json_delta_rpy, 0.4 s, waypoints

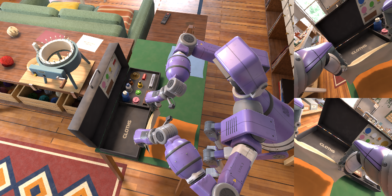R 527 70 143, 2 4 -100, 100 -7 1, 0, tips 16 33 123, 21 45 124, 4 42 123, -12 47 122. L 538 248 144, 0 -5 -100, -100 7 -1, 0, tips 15 -37 123, 22 -47 125, 3 -45 124, -12 -47 122. Base. Camera 417 606 1096, 13 -53 -84, -98 -18 -4

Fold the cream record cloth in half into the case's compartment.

{"right": {"position": {"x": 24.5, "y": -1.2, "z": -11.0}, "rotation": {"roll": 0.0, "pitch": -0.1, "yaw": 0.0}, "thumb": {"thumb_x": 3.9, "thumb_y": 34.0, "thumb_z": -16.1}, "index": {"index_x": -3.4, "index_y": -18.6, "index_z": -10.9}, "middle": {"middle_x": 1.3, "middle_y": -6.0, "middle_z": -3.6}}, "left": {"position": {"x": 24.8, "y": -1.5, "z": -10.5}, "thumb": {"thumb_x": 3.9, "thumb_y": -31.7, "thumb_z": -15.9}, "index": {"index_x": -3.6, "index_y": 19.7, "index_z": -10.3}, "middle": {"middle_x": 1.5, "middle_y": 6.2, "middle_z": -3.8}, "ring": {"ring_x": 0.0, "ring_y": -0.2, "ring_z": 0.1}}, "base": {"forward": -0.2, "left": -0.2, "turn_left": 0.0}}
